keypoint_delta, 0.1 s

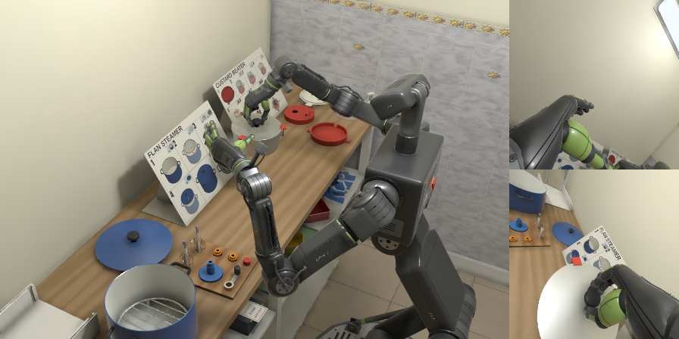R 17 1102 1833, 1 100 0, -98 1 -22, 17, tips 15 28 124, 23 63 125, 6 56 125, -10 43 56, -22 42 51. L -57 900 1447, 13 1 99, 96 24 -13, 96, tips 15 12 123, 21 -106 124, 4 -106 125, -13 -107 122, -28 -104 102. Base. Camera 1400, 1 58 81, 100 -1 0

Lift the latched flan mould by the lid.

R500497499486500497515500504t501521494i498489497m499491495r500500500l501499500 L500500499500500500500500500 B501506506
